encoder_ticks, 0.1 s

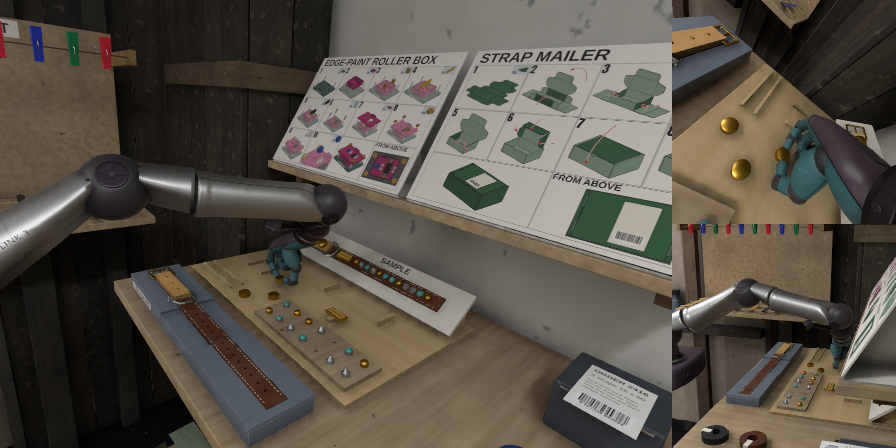R joints -4 63 -41 41 -108 -96 72, 691 13 15, 0 0 -100, 6 100 0, 8, tips 18 30 106, 19 63 108, 7 44 68, -10 40 60, -21 40 54. Torso joints 565. Base. Camera 207 -605 402, 69 66 -30, 71 -70 8
1999,2769,1580,2510,814,956,2872,8,18,30,106,19,63,108,7,44,68,-10,40,60,-21,40,54,565,0,0,2048

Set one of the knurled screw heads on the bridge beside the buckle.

2040,2800,1596,2371,805,853,2864,0,18,38,103,20,54,104,7,44,65,-10,41,57,-21,40,53,565,0,0,2048
